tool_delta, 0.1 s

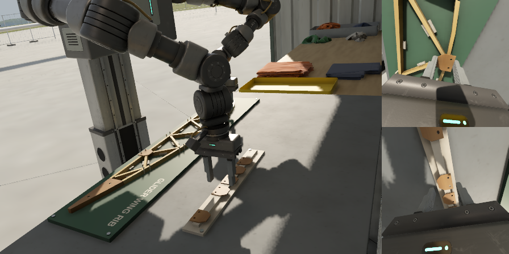R 20 444 758, 0 100 0, -87 0 50, 51. L 88 442 1329, 0 100 1, 91 0 -42, 38. Base. Camera 498, -5 36 93, 99 13 0

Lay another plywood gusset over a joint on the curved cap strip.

R501500512500500500500 L500500506500500500490 B500500500
